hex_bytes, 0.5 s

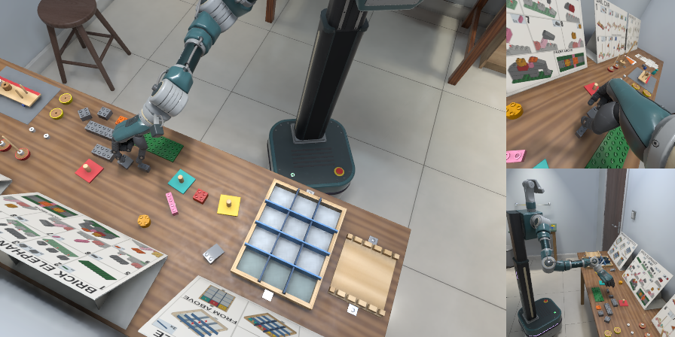R -308 831 458, -12 93 -33, -99 -14 -3, 15, tips 15 26 124, 15 68 125, 6 43 74, -10 40 66, -22 39 60. Base. Camera 901, 3 89 46, 100 -3 0

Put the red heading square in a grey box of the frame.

5A7CAA7BD7D0979BA5D99800800800800800800800800800800800800800800800800800800
